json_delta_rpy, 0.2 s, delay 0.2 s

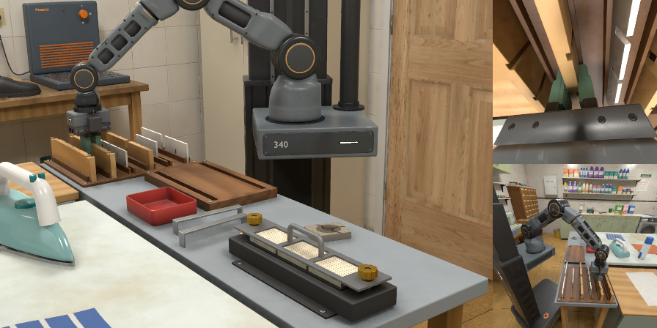R 127 -531 44, 0 0 -100, -54 84 0, 13. Base. Camera 1791 -193 460, -96 3 -27, 4 100 -2

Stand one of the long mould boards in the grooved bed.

{"arm": {"position": {"x": 2.0, "y": 2.1, "z": 20.3}, "grip": 0.00}}
